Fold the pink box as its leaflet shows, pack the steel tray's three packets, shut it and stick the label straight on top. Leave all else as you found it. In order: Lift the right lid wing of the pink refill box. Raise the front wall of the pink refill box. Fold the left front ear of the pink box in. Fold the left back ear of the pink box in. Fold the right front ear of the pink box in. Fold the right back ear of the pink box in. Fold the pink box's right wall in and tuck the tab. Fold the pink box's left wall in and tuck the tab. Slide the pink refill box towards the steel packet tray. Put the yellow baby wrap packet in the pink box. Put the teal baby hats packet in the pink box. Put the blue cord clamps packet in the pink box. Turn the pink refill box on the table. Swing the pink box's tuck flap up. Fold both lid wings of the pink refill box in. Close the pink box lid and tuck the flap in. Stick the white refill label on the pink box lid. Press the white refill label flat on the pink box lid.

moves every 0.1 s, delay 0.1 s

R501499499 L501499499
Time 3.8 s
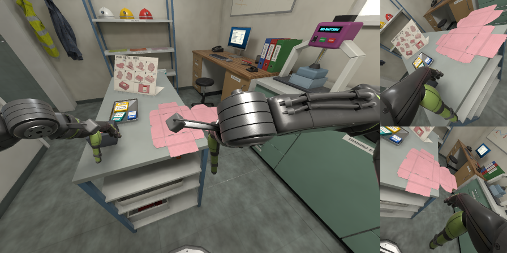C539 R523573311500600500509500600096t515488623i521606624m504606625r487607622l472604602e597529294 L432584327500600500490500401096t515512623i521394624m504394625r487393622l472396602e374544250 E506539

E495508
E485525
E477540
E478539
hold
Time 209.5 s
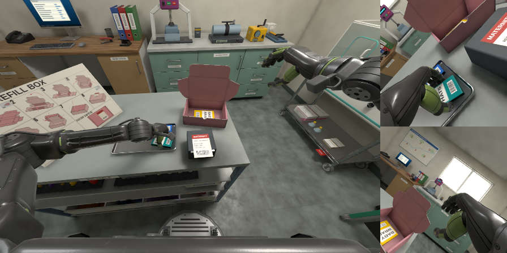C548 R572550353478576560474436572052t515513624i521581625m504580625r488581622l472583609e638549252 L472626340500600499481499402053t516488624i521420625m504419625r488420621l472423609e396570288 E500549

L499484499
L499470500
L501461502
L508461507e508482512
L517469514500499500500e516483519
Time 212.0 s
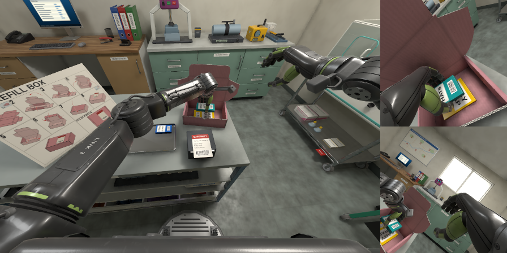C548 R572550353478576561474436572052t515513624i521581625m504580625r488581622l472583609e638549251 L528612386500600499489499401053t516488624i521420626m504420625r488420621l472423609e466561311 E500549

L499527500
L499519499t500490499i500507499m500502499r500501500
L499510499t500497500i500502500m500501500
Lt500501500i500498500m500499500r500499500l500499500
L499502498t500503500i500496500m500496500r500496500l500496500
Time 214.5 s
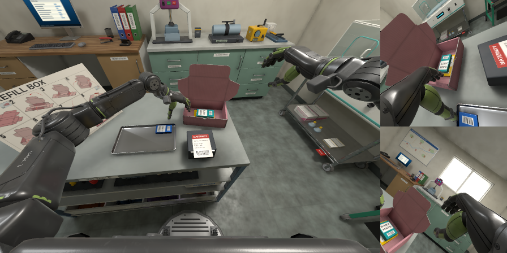C548 R572550353478576560474436572052t515513624i521581625m504580625r488581622l472583609e638549251 L490607369500600499413500450096t515510623i521396625m504396625r488395621l473398604e417566304 E500549

L471501487500519500500
L472500487500519500500
L472500487499518500500
L476500489499516500500
L481501491500512500500
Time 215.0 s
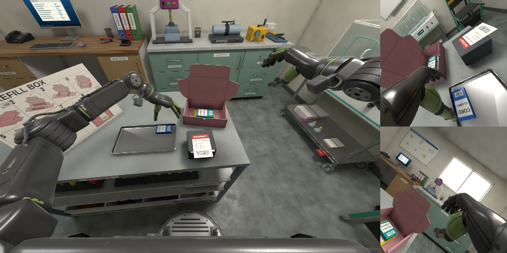C548 R572550353478576560474436572052t515513624i521581625m504580625r488581622l472583609e638549251 L475608362501600499402500483096t515510623i521396625m504396625r488395621l473398604e409567299 E500549

L489499495500507500500
hold
L500499499
hold
hold
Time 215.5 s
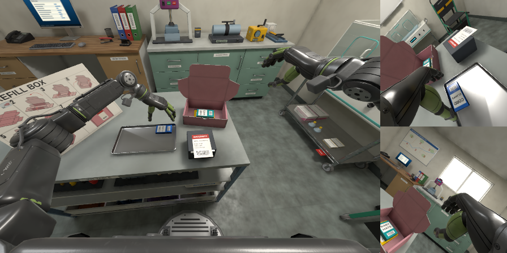C548 R572550353478577560474436572052t515513624i521581625m504580625r488581622l472583609e638549251 L470608360501600499400501495096t515510623i521396625m504396625r488395621l473398604e408568299 E500549

hold
L500508496
L500517494
L500526491500501500500
L501529491
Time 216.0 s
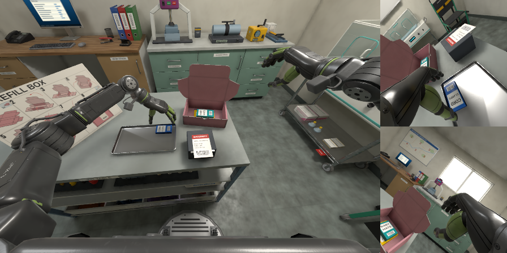C548 R572550353478576560474436572052t515513624i521581625m504580625r488581622l472583609e638549251 L470613359500600499400500494096t515510623i521396625m504396625r488395621l473398604e407570298 E500549

L501526493
L499519496
L498512498
L497509498
L497510498e500500500
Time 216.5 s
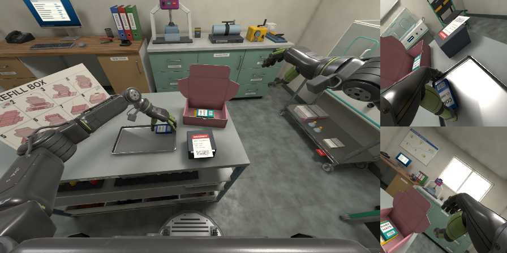C548 R572550353478576561474436572052t515513624i521581625m504580625r488581622l472583609e638549252 L471623357501600500400501495096t515510623i521395624m504397625r488395621l473398604e407575296 E500549

L496512498i500502501
L497512498i500504501
L498512498t500491501i500511503m500506500r500506500l500505503
Lt500485501i500514502m500512500r500512500l500510505
Lt500486500i500519502m500512500r500512500l500510505
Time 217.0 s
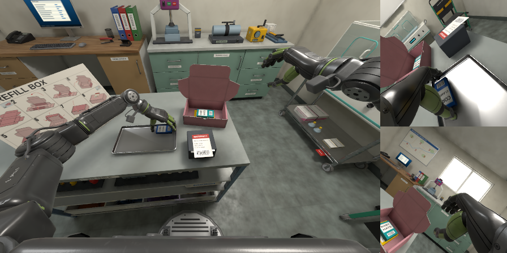C548 R572550353478576561474436572052t515513624i521581625m504580625r488581622l472583609e638549252 L470624357505600500400505495094t515505624i521392623m504400625r488399622l473402605e407576295 E500549

Lt500490500i500519502m500512500r500512500l500504502
Lt500502500i500521503m500499500r499500500l500504501
Lt499494500i499511503m500502500r500501500l500498499
L494512498t499487501i499513504m500503500
Lt500483500i499515504m500505500r500502500
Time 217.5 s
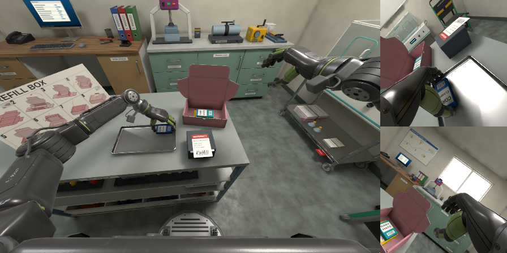C548 R572550353478576561474436572052t515513624i521581625m504580625r488581622l472583609e638549252 L470624357505600500400505495085t515499624i521395623m504403625r487408621l473409608e406576296 E500549

hold
hold
hold
Lt499488500
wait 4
L496509498t499494500i500508502m500504500r500501500
L496505499499499506500t500501500i500499500m500501500r500501500
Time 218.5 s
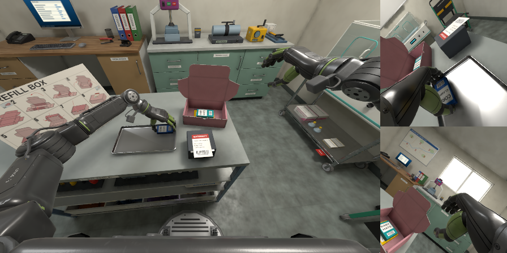C548 R572550353478576561474435572052t515513624i521581625m504580625r488581622l472583609e638549252 L470624357505600500400505495082t517495624i521395623m503401625r487407621l473407608e406576295 E500549

L496500500499498506500t500502500i500498500m500498500r500498500l500498499
L497495500500498505500t500504500i500497500m500496500r500496500l500496498
L499493500500498503500t500513499i499499500m500493500r500488500l500488494
L501493499t499515499r500486500l499488494
L500496499500499501500i500502501m501497501r500491500l499493496
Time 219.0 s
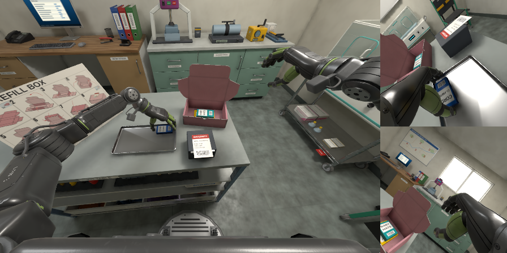C548 R572550353478577560474436572052t515513624i521581625m504580625r488581622l472583609e638549251 L470622357501600499400501492096t516504624i521391623m503394625r487398621l473399604e406574295 E500549

L500500499t499505499m501500501r500498500l499498499
L499503499i500502501l500501501
L498504499
L497504499
L496503498
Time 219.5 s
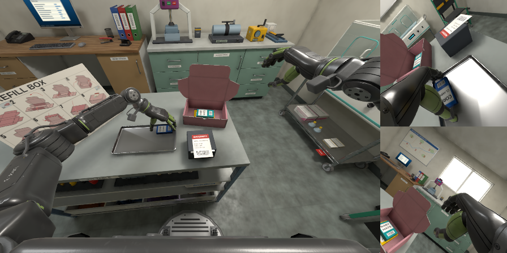C548 R572550353478576561474436572052t515513624i521581625m504580625r488581622l472583609e638549251 L469623357500600499400500492096t515512623i521393624m504394626r487393621l472395602e406574295 E500549

L495503498
L494504498i500503501
L493504498
L492504498i500506503
L492504499
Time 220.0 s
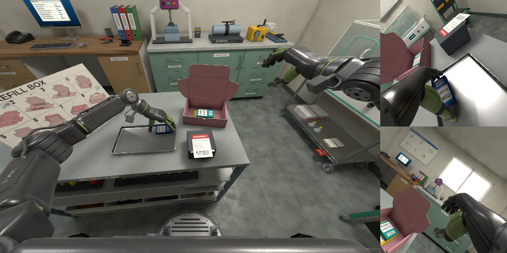C548 R572550353478576561474436572052t515513624i521581625m504580625r488581622l472583609e638549251 L467625357501600499400501492096t515512623i521393624m504394626r487393621l472396602e405575294 E500549

L494502499i500501500
L496502498i500499500
L497502498m500502500
hold
Lm500504501
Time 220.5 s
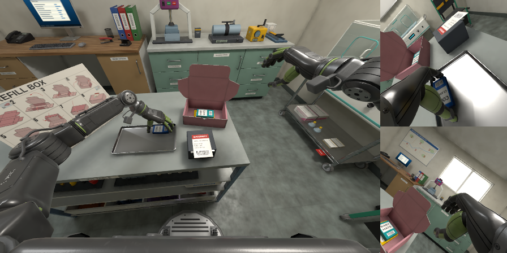C548 R572550353478576561474436572052t515513624i521581625m504580625r488581622l472583609e638549251 L465626357501600499400501492096t515512623i521395624m504391625r487393621l472396602e404576293 E500549

Li500499500m500505501
hold
Lm500506501
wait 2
L499501499t500486502i500510501m500512501r500510500l500507504
Lt500483502i500512501m500514501r500513500l500509505
L500501499t500486501i500512500m500514501r500512500l500509504
L500501499t500499500i500499500m500513501r500501500l500510504
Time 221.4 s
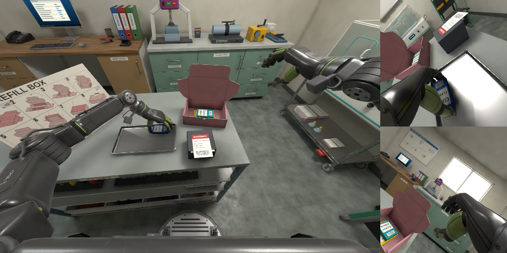C548 R572550353478576561474436572052t515513624i521581625m504580625r488581622l472583609e638549251 L465626357501600499400501492084t516501625i521405626m504400625r487403621l472403606e404576293 E500549

L500501499i500499500m500508500r500501500l500505502
Lt499493501i500503501m500499500r500502501l500501500
Lt499486501i500507500m500499500
Lt500483501i500508501m500500501
Lt500485501m500502501
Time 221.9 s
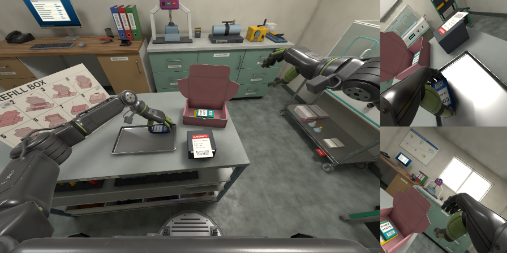C548 R572550353478576561474436572052t515513624i521581625m504580625r488581622l472583609e638549251 L466626357501600499400501492081t515501625i521406625m504404625r487403622l472409608e404576293 E500549

Li500508501
Lm500503500r501502500
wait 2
L500494499
L500484499
L500469500
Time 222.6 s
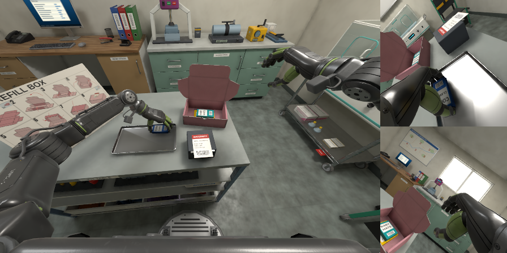C548 R572550353478577560474436572052t515513624i521581625m504580625r488581622l472583609e638549251 L466624356501600499400500492080t515500625i521405626m504404625r488403622l472408608e404575293 E500549

L500460501500499500500
L506461503500496500500e500480507
L513469505500492500500e503485507
L521481509500487500500e508490509
L527493512500484500500e512497509
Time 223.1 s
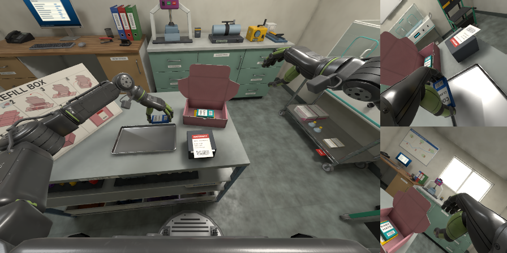C548 R572550353478576561474436572052t515513624i521581625m504580625r488581622l472583609e638549251 L470607359500600499401500483080t515500625i521406626m504404625r488403622l472408608e404567296 E500549

L530498513501482500500e514498510
L531499513501481500500
L531499513501481500500
L530499512501481500500
L530499513501481500500
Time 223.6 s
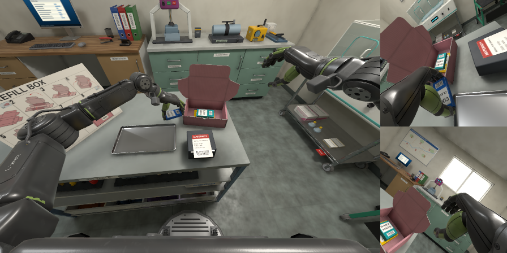C548 R572550353478576560474436572052t515513624i521581625m504580625r488581622l472583609e638549251 L486607366500600499413499451080t515500625i521406626m504404625r488403622l472408608e412566301 E500549

L530499513501481500500
L530499513500481500500
L530499513500481499500
L530499513501481500500e533494512
L530499513501481500500e535492511
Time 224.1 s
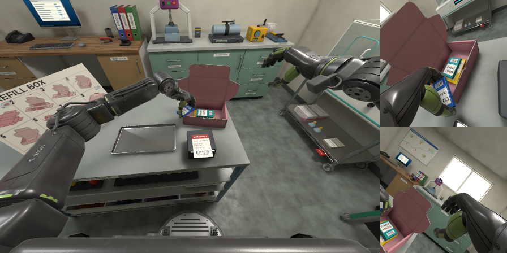C548 R572550353478577560474436572052t515513624i521581625m504580625r488581622l472583609e638549251 L502607374500600498435499424080t515500625i521406626m504404625r488403622l472408608e425564308 E500549

L530498513501481500500
L530499513501481500500t501487501r499502500
L530498513501481500500
L529498513501481500500
L528498512501481500500
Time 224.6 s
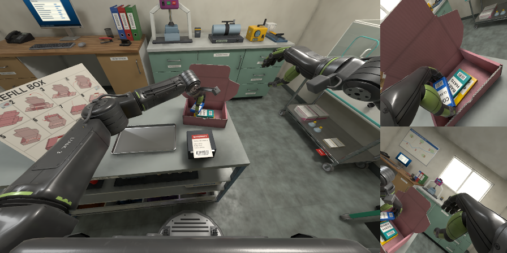C548 R572550353478577560474436572052t515513624i521581625m504580625r488581622l472583609e638549251 L519607382500600498466498406080t516500625i521405626m504404625r487403621l472408608e446561313 E500549

L526499511501483500500
L518498508501488500500
L509498504501493500500
L502499501
hold
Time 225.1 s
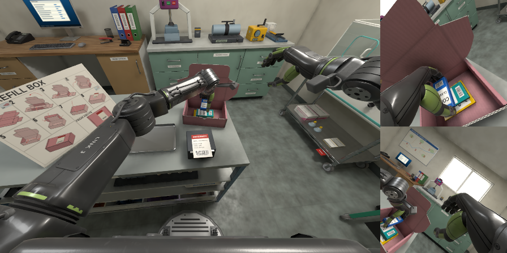C548 R572550353478576560474436572052t515513624i521581625m504580625r488581622l472583609e637549251 L529607386500600499489499401080t516500625i521405626m504404625r487403621l472408608e467559311 E500549

hold
hold
L499507499t499487501m501503501r501503500
L500517499
L500525498
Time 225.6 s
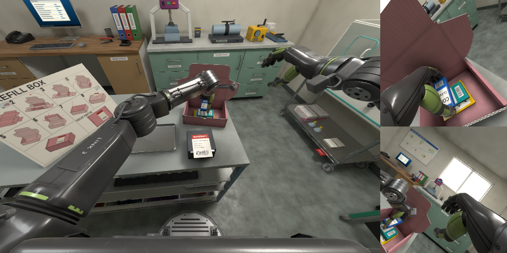C548 R572550353478576561474436572052t515513624i521581625m504580625r488581622l472583609e638549251 L529610387500600499489499401080t516500625i521406626m504404625r487403621l472408608e468559311 E500549

L499526498
L499521498
L499514498t499490501i500506501m500502500l500501501
L499506498t500497500i500502500m500501500r500501500l500500501
L498504498t500501500i500499500m500499500r500499500l500499500
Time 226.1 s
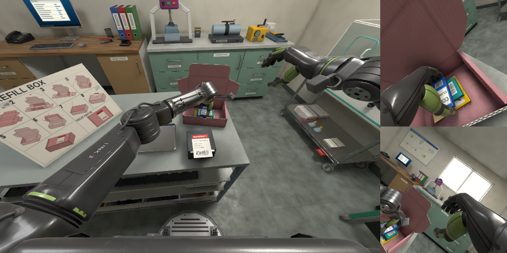C548 R572550353478576561474436572052t515513624i521581625m504580625r488581622l472583609e638549252 L530620387500600499489499401081t515500625i521405626m504404626r487403621l472408608e470565309 E500549

Lt501503500i500497500m500497500r500496500l500497499
Lm500497500
hold
L499497498m500498500
L499493498
L499487499t499501500i500499500m500501500l500497499
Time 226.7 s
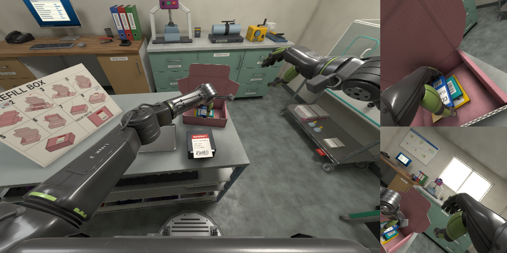C548 R572550353478577560474436572052t515513624i521581625m504580625r488581622l472583609e638549251 L530621386500600499489499401087t516504625i521402626m504400626r487399621l472405607e470566309 E500549

L498477498t499502500m500501500l500493497e496485503
L497466496t499495500i500505500m500505500r500507500l500506502
L491458492501501499500t499489500i500511500m500511500r500513500l500510503
L484457488503501499500i500511500m500511500r500513500l500507503
L471462485506502498500t500491500i500510500m500511500r500513500l500508501
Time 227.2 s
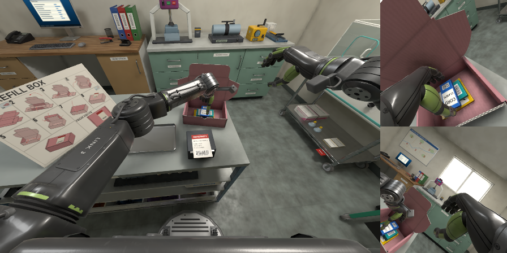C548 R572550353478576561474436572052t515513624i521581625m504580625r488581622l472583609e637549251 L528608385501600500488500401077t515499625i521407626m504406626r487406621l472409608e464559312 E500549

L461468483507503498500i500499500m500502500r500504500l500505500
L453471482508503498500t500497500i500501500m500501500r500503500l500504500
L453472481509504497500i500504500m500505500r500502500l500501500e438491492
L452472481510504497500t500498500i500503500m500505500
L453473482509503497500i500504500m500505500l500501500
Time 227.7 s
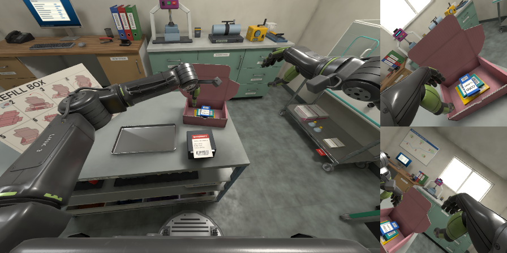C548 R572550353478576560474436572052t515513624i521581625m504580625r488581622l472583609e638549251 L509590377504599515483515403060t515490625i521415626m504415626r488417621l473416609e433554311 E500549

L453472482509503497500t500497500i500503500
L453473482510504498500t500499499i500501499
L452473483510504498500t500493499i500504499m500502499
L452473483509503497500t500499500i500502500m499501500e452494465
L453473482509503497500i500500501m499499499
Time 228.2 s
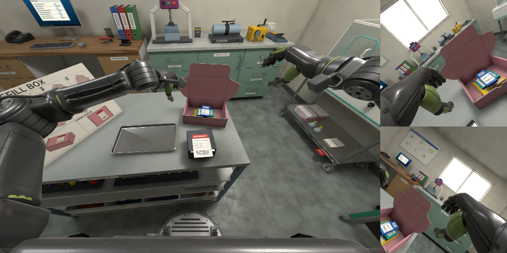C548 R572549353478576561474436572052t515513624i521581625m504580625r488581622l472583609e638549251 L484575369510594533478535409052t515487624i521420625m505420626r488419621l473417609e404552299 E500549

L454472482510504498500i500499500m500499500
L453474483509504498500i500499500
L453473483509503497500
L453474483510503497500
L454474483510503498500
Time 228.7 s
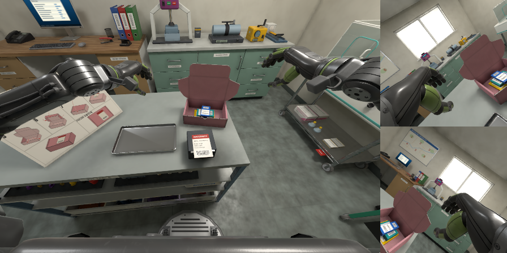C548 R572550353478576560474436572052t515513624i521581625m504580625r488581622l472583609e638549251 L459561360517586549475552418052t515487625i521420625m504420625r488419621l473417609e383550275 E500549

L459476485508503498500
L467481488507502498500
L481489493504501499500
L494496497
hold
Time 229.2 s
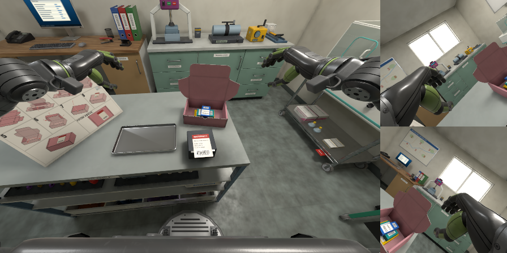C548 R572550353478576561474436572052t515513624i521581625m504580625r488581622l472583609e638549252 L441550354522577560474564428052t515487625i521420625m504420625r488419621l473417609e374549254 E500549

hold
hold
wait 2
L501499499
hold
hold
